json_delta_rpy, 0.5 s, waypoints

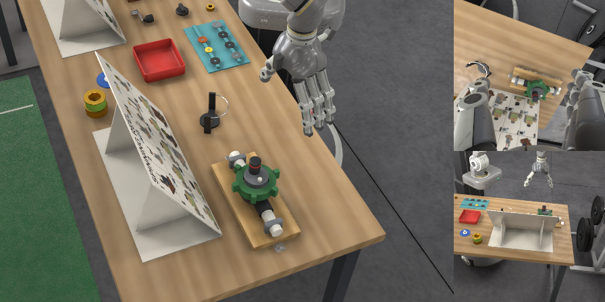R 577 61 247, -1 0 -100, 70 71 -1, 152, tips 0 -92 176, 30 90 178, 0 90 178, -30 90 178. Camera 1629 29 1272, -65 -7 -76, -14 99 3

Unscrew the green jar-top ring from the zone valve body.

{"arm": {"position": {"x": 50.7, "y": -25.7, "z": -21.9}, "rotation": {"roll": 0.2, "pitch": -0.4, "yaw": -59.7}, "index": {"index_x": 0.0, "index_y": -0.1, "index_z": 0.0}, "ring": {"ring_x": 0.0, "ring_y": -0.1, "ring_z": 0.0}}}
